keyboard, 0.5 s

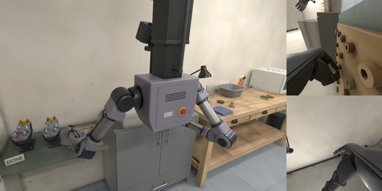R 388 428 1221, 64 -68 36, -74 -41 54, 96, tips 15 -12 123, 26 105 124, 5 106 125, -16 106 122, -40 102 103. L -441 783 1140, -24 57 79, -90 18 -40, 2, tips 15 -33 124, 21 -57 126, 5 -44 67, -12 -41 59, -27 -39 54. Base. Camera 813, 1 34 94, 100 -3 0

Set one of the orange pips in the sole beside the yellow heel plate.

L> a26 r74 s8 k2 q13 l15 x2 index 0 -2 1 little 0 0 1
